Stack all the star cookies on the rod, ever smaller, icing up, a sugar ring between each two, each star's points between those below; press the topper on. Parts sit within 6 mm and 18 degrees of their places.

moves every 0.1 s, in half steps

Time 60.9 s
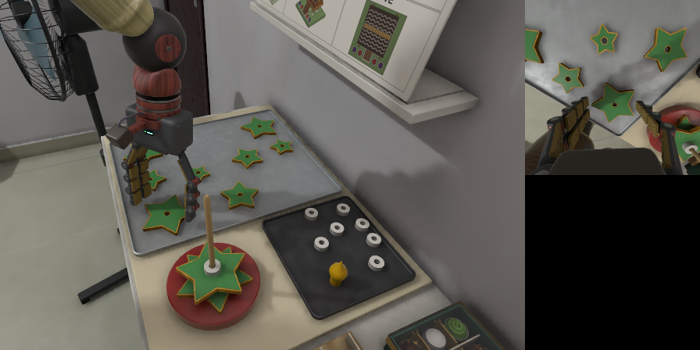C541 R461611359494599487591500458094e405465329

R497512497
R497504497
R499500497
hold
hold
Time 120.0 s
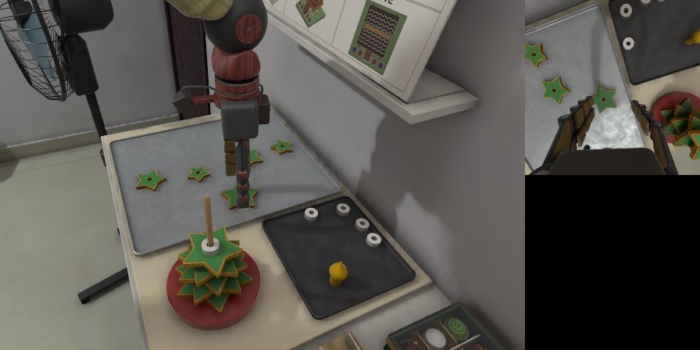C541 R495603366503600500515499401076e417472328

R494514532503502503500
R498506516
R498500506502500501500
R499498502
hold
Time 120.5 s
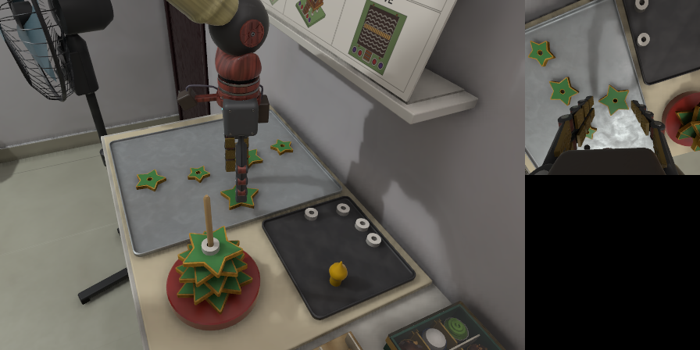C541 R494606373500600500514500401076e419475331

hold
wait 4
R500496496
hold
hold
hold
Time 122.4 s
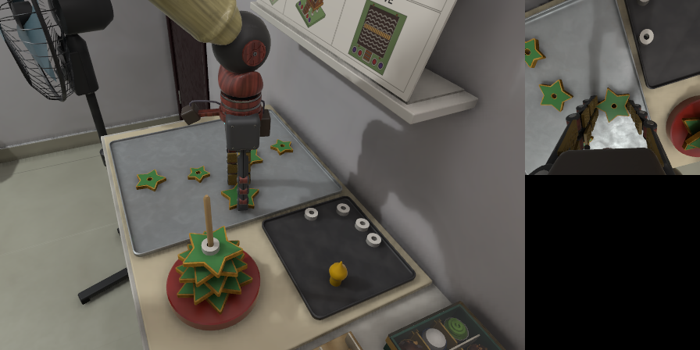C541 R495612372500600500514500401060e421478332

R499498497
hold
R499498497500500500496
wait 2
R499482497
R499462493
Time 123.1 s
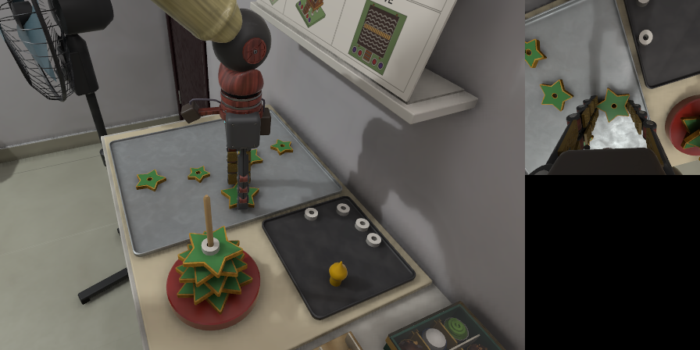C541 R495611372500600500514500401059e421478332

R498434473500498500500
R495416453500496500500
R497408438502494501500
R496408434499494502500
R497408432499494502500
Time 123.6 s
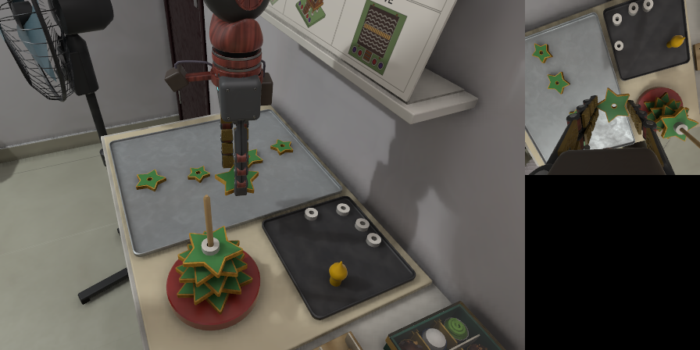C541 R494589358500600501518501402059e413465322

R499408433499492502500
R497408432499492502500
R497408432498492499500
R496414429498494499500
R495422427497494501500
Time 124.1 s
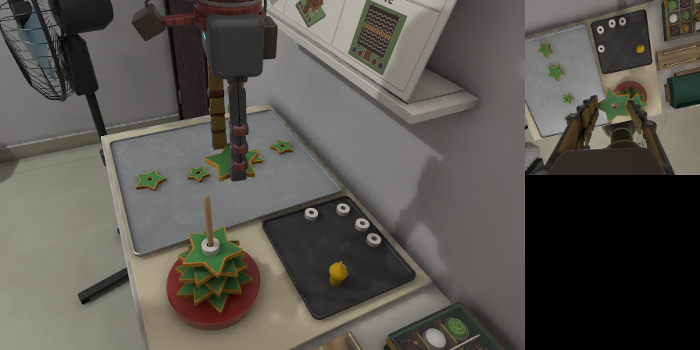C541 R493565340501600501525500403059e402454310

R498452430499494502500
R498482441
R498498458
R499500476498498499500
R498500488
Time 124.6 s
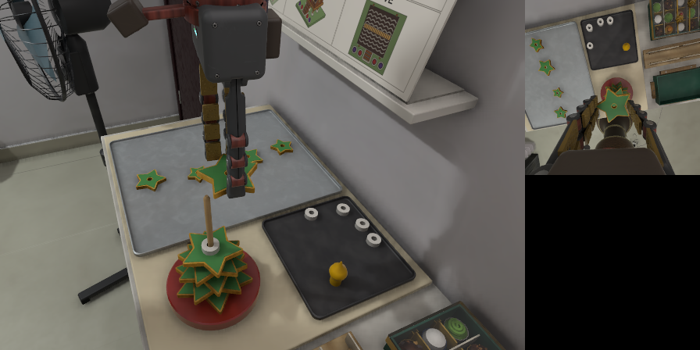C541 R493562329500600500528500404059e399451305

R496498494
R497496497
hold
hold
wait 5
R497498501
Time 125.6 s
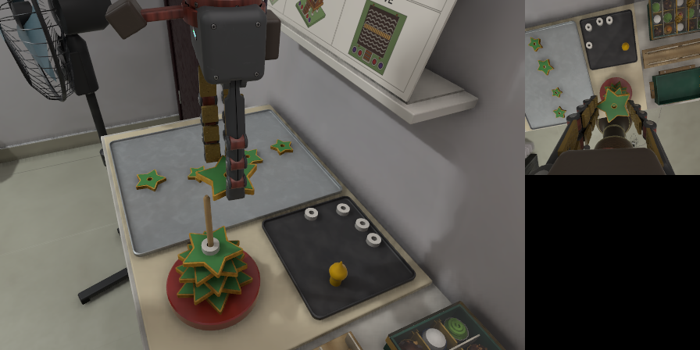C541 R493562328500600500528500404059e399451304

hold
hold
hold
R490496492
R482498486
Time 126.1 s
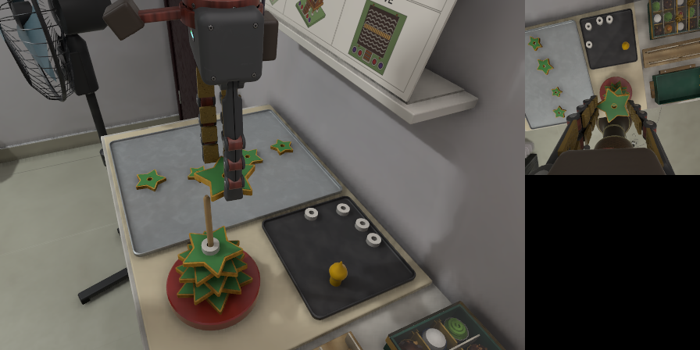C541 R492562328500600500528500404059e398450304

R471498480501498503500
R467500476501496503500
R475506481
R487510490
R494514498
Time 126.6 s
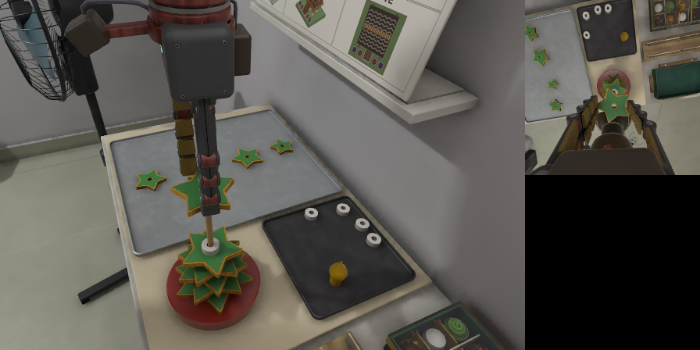C541 R486564324499600501529501404059e395449302

R498520499
R498528499
R498538499
R498552499
R498564499
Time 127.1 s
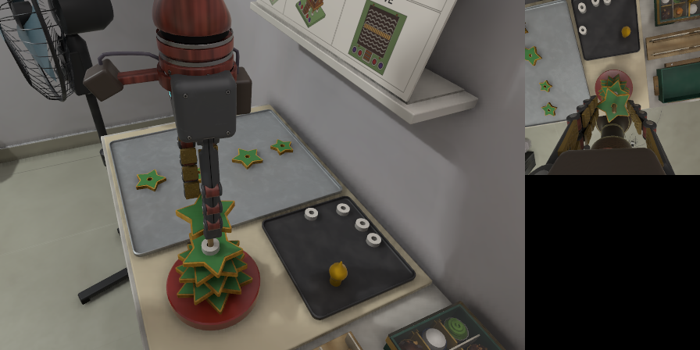C541 R486576324499600501529501404059e399451303

R498562499
R496552499500500500513
R496532499
R496518499
R498506499
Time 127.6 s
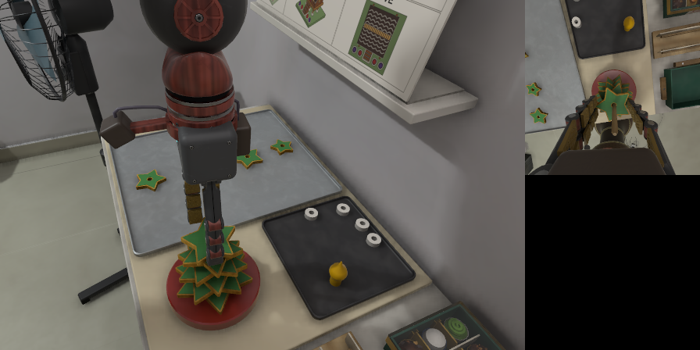C541 R486587324499600500529501404065e404455304

Re511498504
hold
hold
R499496497
hold
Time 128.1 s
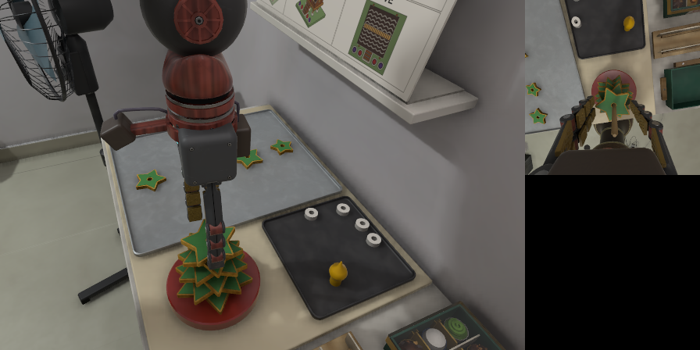C541 R486587324499600500529501404072e404455304

hold
hold
R500484500
R507472503
R532470511
R555480520501498498460
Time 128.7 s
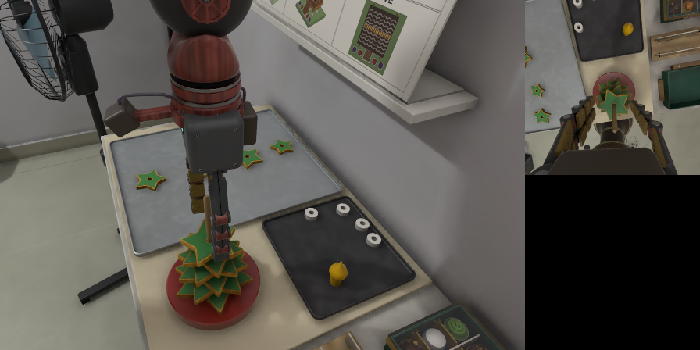C541 R489583325499600501529501404072e405455305

R572500535506498496500
R576518552513496494500
R570534561517494490500
R564544565520494487500
R557548566522496487500
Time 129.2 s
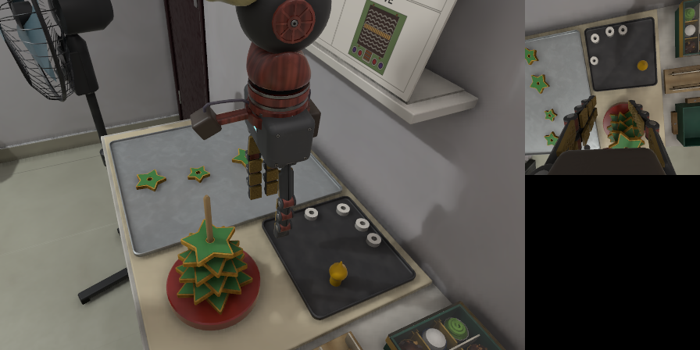C541 R509589339504599511534509406061e418465309

R557548566522494487500
R558548564522494487500
R553544560522494487500
R541534547517496490500
R530524534512498492500
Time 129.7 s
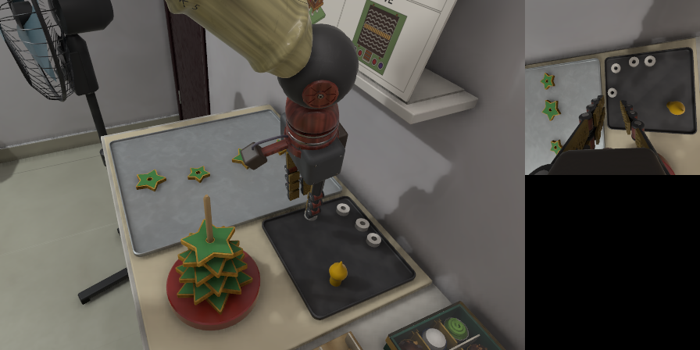C541 R524602355511595529539522411032e429478313

R515512521509498493500
R508506512
R503500503
R501500503503500499500
hold
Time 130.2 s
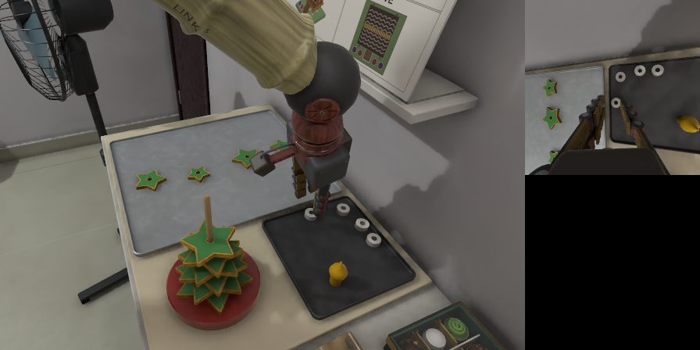C541 R527604359514593533541525412032e431482313

hold
hold
R498498506
R497504514
R495510524
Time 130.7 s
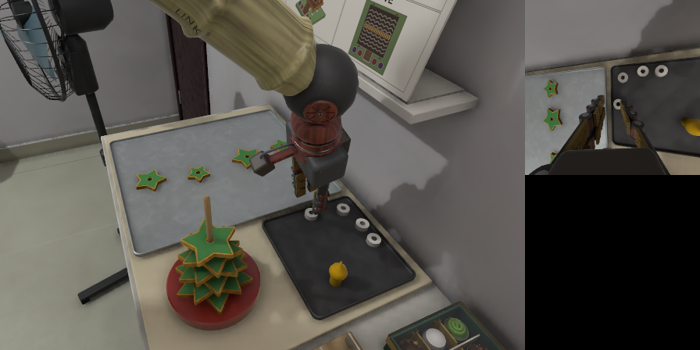C541 R527606361514593533541525412032e432482314

R494514530
R495514522
R497514507
R497506492
R497500486
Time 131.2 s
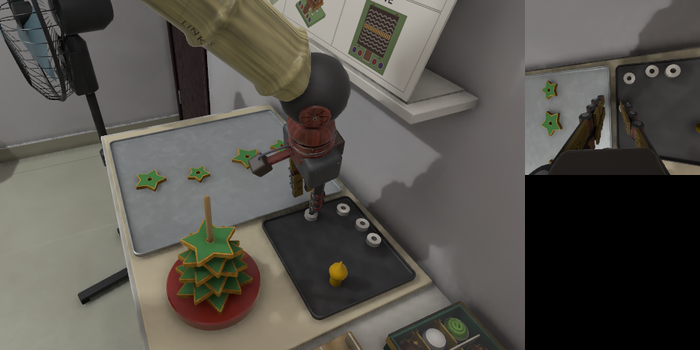C541 R526609364514593533541525412032e433485316

R494498476
R495498470
R496498473
R497496481
R497486490
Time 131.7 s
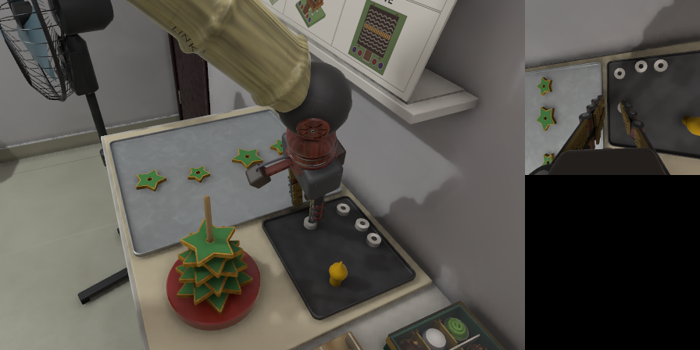C541 R526609359514593534541525412032e432483313

R498476495497500501500
R500478494488502502500
R499488491481504505500
R500496489473506508500
R502496486468508509500
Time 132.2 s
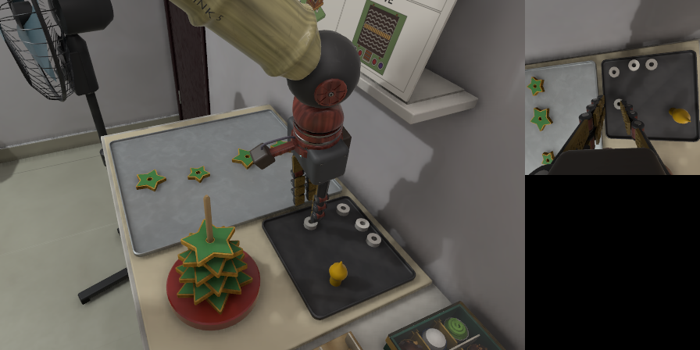C541 R526606356511597521538515409032e432483316

R502496486471508508500
R501496487478506506500
R499494491486504503500
R498496495493502501500
R497496497496500500500
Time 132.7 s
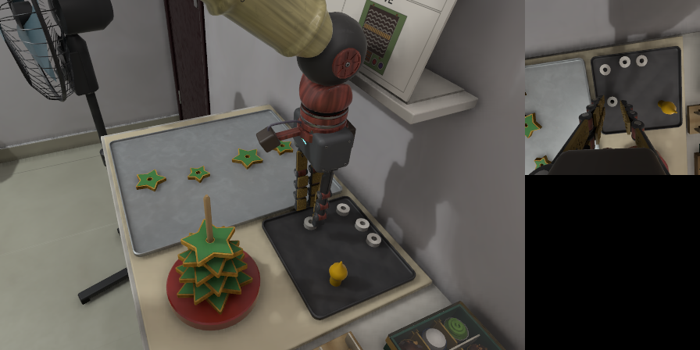C541 R526606354507600503533501406032e434486321

hold
hold
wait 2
R499502497
R499508497
R499518497
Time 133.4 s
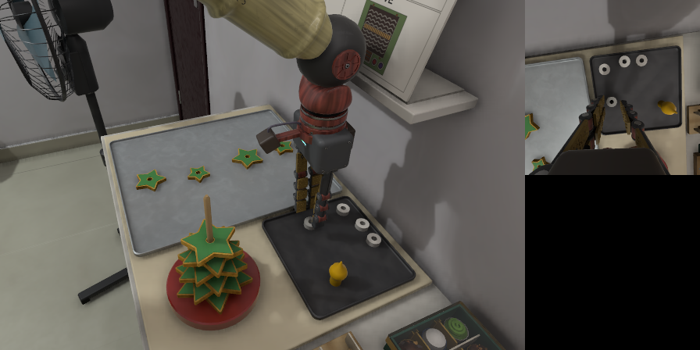C541 R526607354507600502533500406032e434487322

R499524497500500500486
R499522497
R501512498
R498502499
R496498499
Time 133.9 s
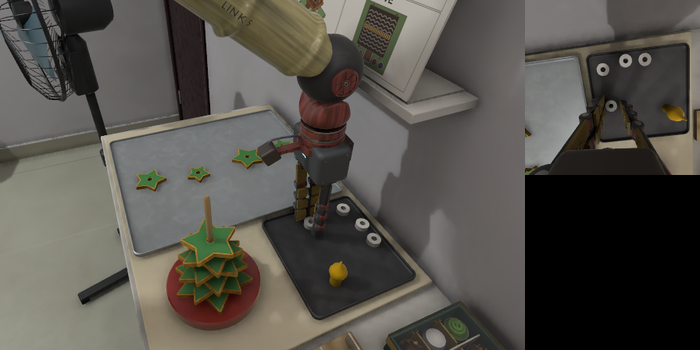C541 R527612354507600502533500406031e436489322

hold
hold
hold
hold
R497480497500500500497
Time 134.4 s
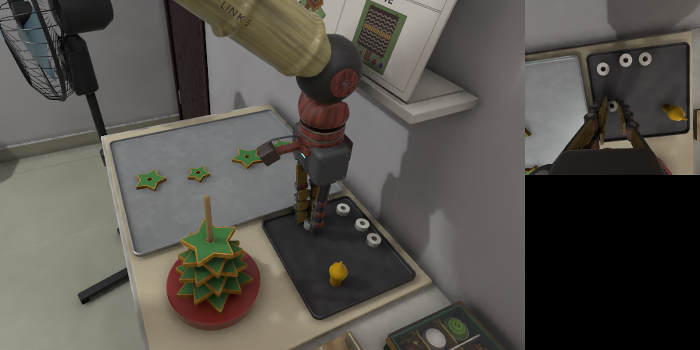C541 R527612354507600502533500406020e436489322

R491460494
R477434482500502500500
R457420468500504500500
R448410458502506501500
R443408453502506501500
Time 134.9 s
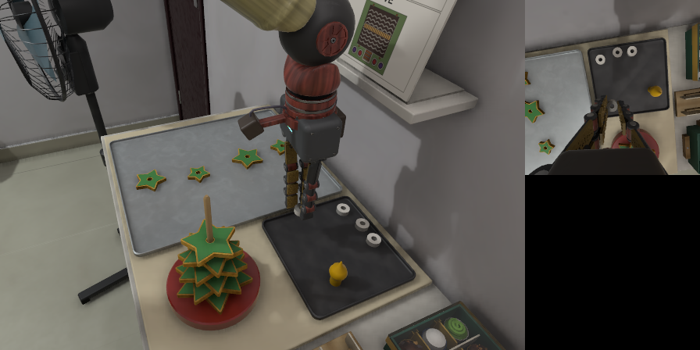C541 R519596348507600502531500405020e426475317

R445410454500506500500
R445410454
R443410453499504504500
R441410453499506504500
R440414452499506502500
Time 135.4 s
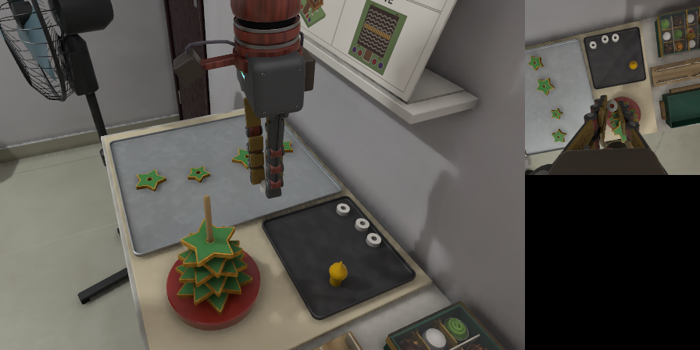C541 R504572336507600502526500403020e408457308

R440422450499506502500
R443450453
R451480461499504502500
R468498472
R481500484
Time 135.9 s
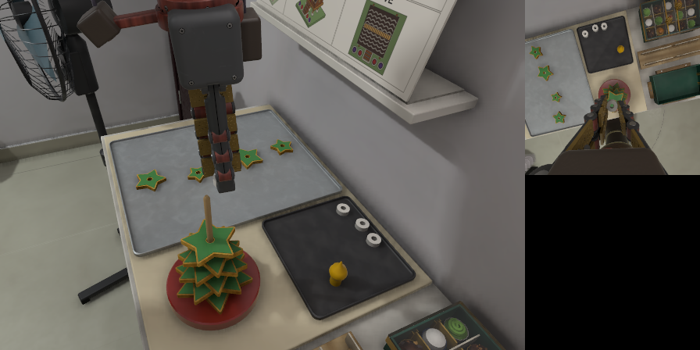C541 R491561326508600502522501403020e393448302

R490500492
R493498495
hold
hold
hold
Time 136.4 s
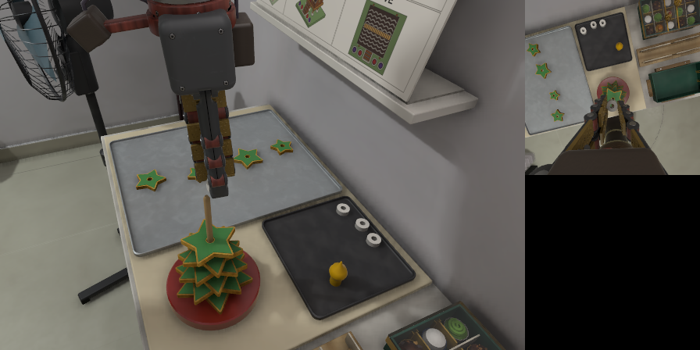C541 R490562324507600502522500403020e392447301

hold
hold
R493496497497500503500
R487496495494500504500
R483500495494500504500
R483504495496500505500
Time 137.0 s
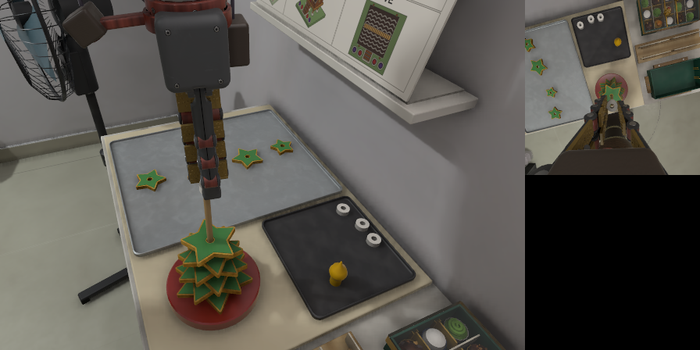C541 R487562323504600498522497403020e392447302

R488510497496500505500
R494516498
R499522497
R499528497
R496546499
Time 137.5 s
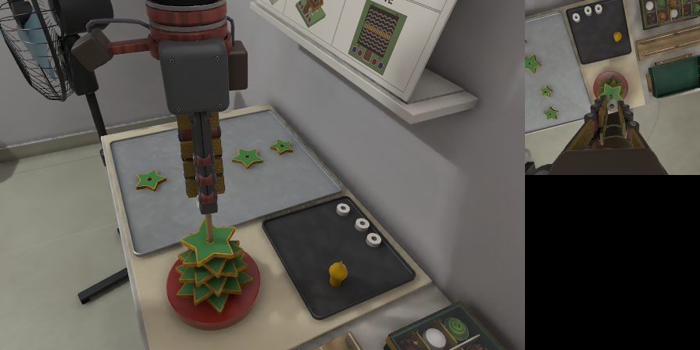C541 R487568323502600497522496403020e395449303

R496562499
R496564499
R496552499501500498511
R496536499
R497520497
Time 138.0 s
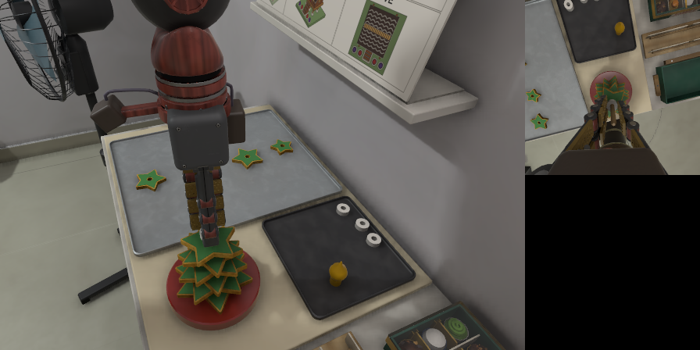C541 R486583323503600497522496403021e400453304

R499508497
hold
hold
R498496499
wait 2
R500484500
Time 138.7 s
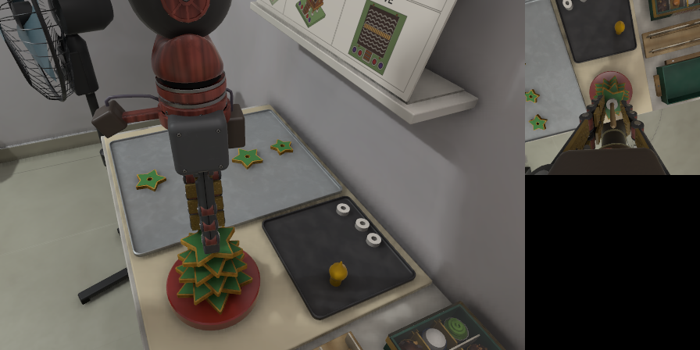C541 R487584323503600497522496403031e401454305

R508472501
R531470508
R552478516499498502539
R553492539501494503500
R541508560502490501500
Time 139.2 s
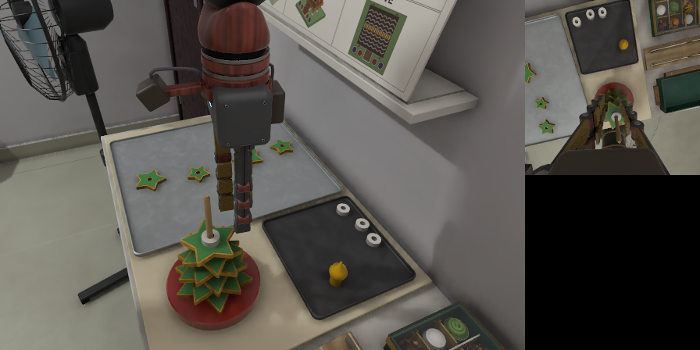C541 R497580329502600497525497403031e407457307

R517520580501486498500
R499528592500482500500
R492532596502480501500
R493534597504480501500
R496534595504482500500
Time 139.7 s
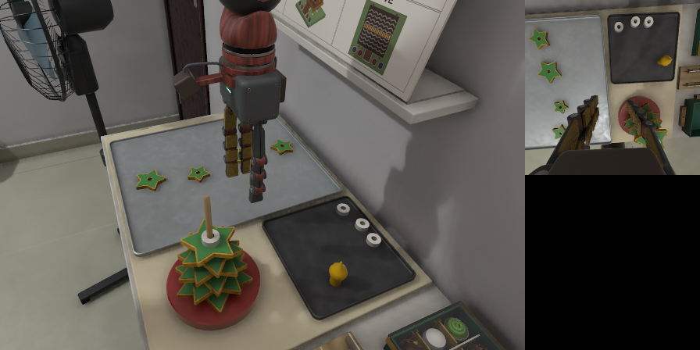C541 R498588355501600498541498409062e413464319

R496534595503482499500
R494534595502484501500
R496534595502484501500
R497534594502486501500
R497532594504488500500
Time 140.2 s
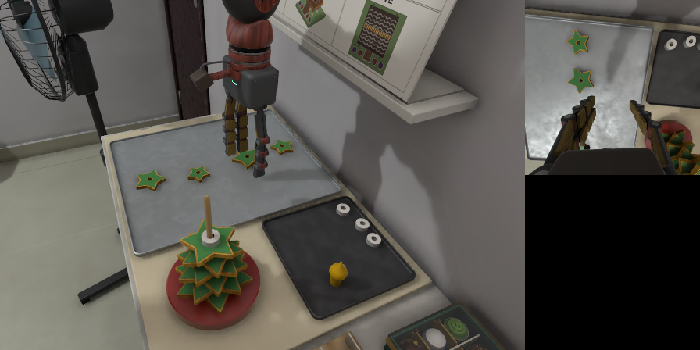C541 R497599381500600498554499416070e418475333

R496530591504490500500
R496528585503492499500
R497522566503494499500
R499516545502494501500
R498506525
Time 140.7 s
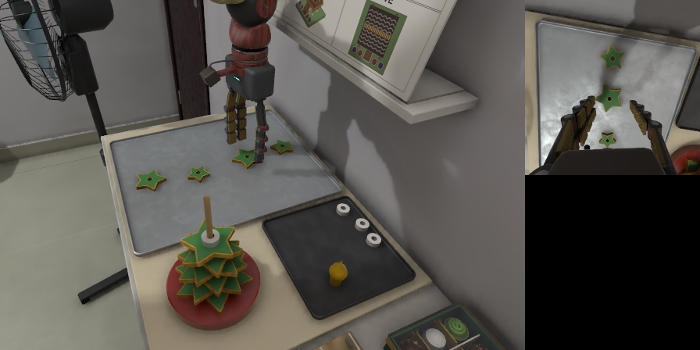C541 R497605399500600499559499419070e421486345

R498502514
R498498506
R497498501
hold
hold
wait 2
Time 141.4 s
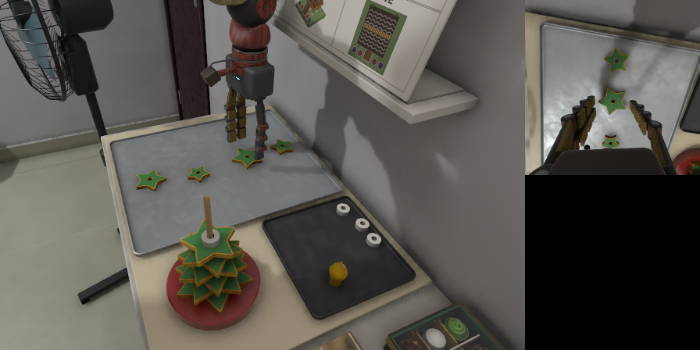C541 R497606402500600500559500420070e422487346

hold
R500496496
hold
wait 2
R499502497
R499508497
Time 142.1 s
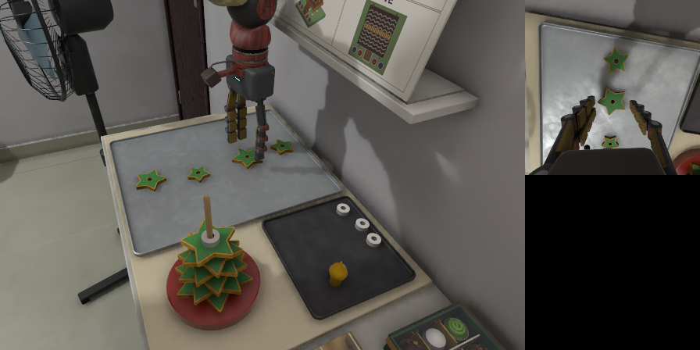C541 R497607401500600500559500420070e422487346

R498518499501498498500
R498524499501498498480
R496520499
R499510497
R501502498
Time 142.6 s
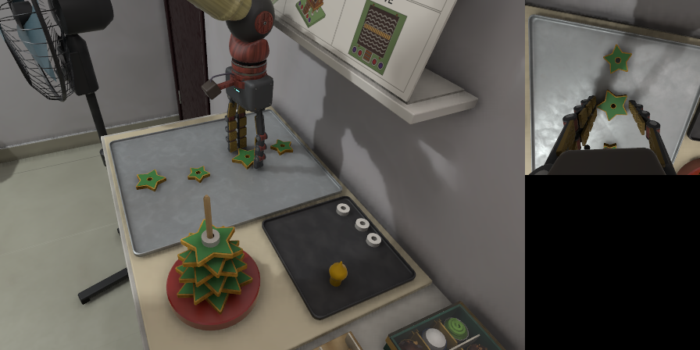C541 R497612402500600500560500420063e423490347

R499498497
hold
hold
hold
hold
R500480496
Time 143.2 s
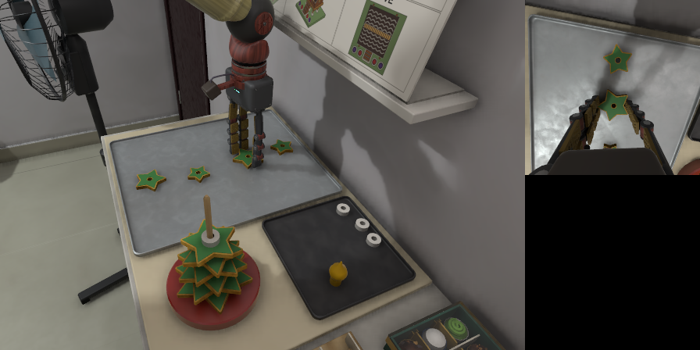C541 R497613402500600500560500420053e423490347

R497464490
R496444468500498500500
R490436440500494500500
R491428421502492501500
R490430412499490502500
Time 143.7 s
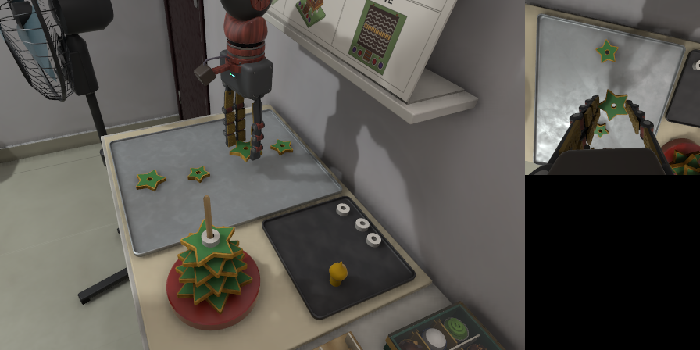C541 R496599391501600501563500422053e418478339

R488432411499490502500
R488434413499490502500
R488434411499492502500
R489434409497492501500
R489432409498490499500
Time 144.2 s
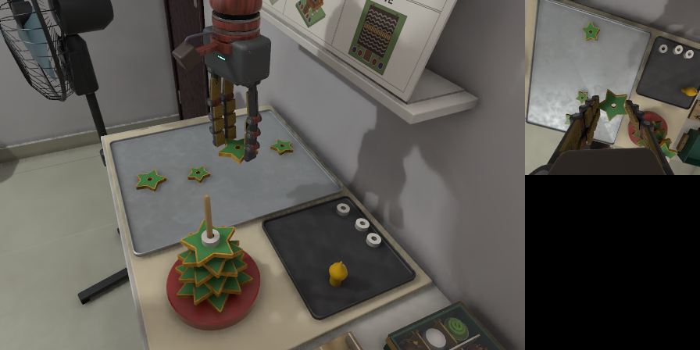C541 R493583370500600501569501427053e410463324

R488432411500490500500
R488432411499490502500
R491434410497490501500
R492440408497492501500
R489450409497492501500
